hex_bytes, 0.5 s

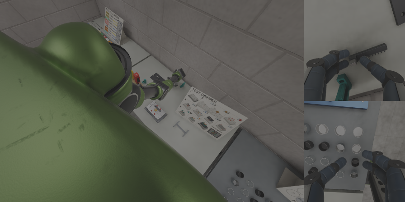R 617 747 -435, 0 100 0, -63 0 -78, 30, tips 0 -24 146, 12 23 146, -12 23 146. L 236 898 632, 4 100 -6, -13 6 99, 20, tips 0 19 145, 12 -18 147, -12 -18 147. Base. Camera 930, 0 90 43, 100 0 0

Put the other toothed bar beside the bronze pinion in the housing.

800800800800800800C22800800800800800800800800800800800800800800800F50800796801800874802800873802800800800
